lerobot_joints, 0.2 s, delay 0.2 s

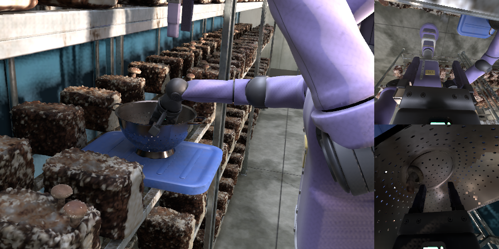R joints 66 51 -65 61 51 -65 -86, 494 -401 1178, 40 -31 -86, 91 21 35, 44. L joints 153 -4 -128 53 -20 101 -135, 333 -40 1523, 4 -5 -100, 1 -100 5, 68. Torso joints 636. Camera 147 588 1578, 24 -91 -33, -96 -27 6
{"right_j1.pos": 66.2, "right_j2.pos": 50.9, "right_j3.pos": -65.4, "right_j4.pos": 60.9, "right_j5.pos": 50.6, "right_j6.pos": -65.5, "right_j7.pos": -85.7, "right_grip.pos": 65, "left_j1.pos": 152.6, "left_j2.pos": -3.7, "left_j3.pos": -127.6, "left_j4.pos": 52.6, "left_j5.pos": -19.8, "left_j6.pos": 101.2, "left_j7.pos": -135.4, "left_grip.pos": 100, "t1.pos": 635.5}

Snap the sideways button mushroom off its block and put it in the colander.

{"right_j1.pos": 72.5, "right_j2.pos": 60.1, "right_j3.pos": -65.5, "right_j4.pos": 78.9, "right_j5.pos": 54.3, "right_j6.pos": -75.7, "right_j7.pos": -77.9, "right_grip.pos": 65, "left_j1.pos": 152.6, "left_j2.pos": -3.7, "left_j3.pos": -127.6, "left_j4.pos": 52.4, "left_j5.pos": -19.8, "left_j6.pos": 101.3, "left_j7.pos": -135.4, "left_grip.pos": 100, "t1.pos": 635.2}
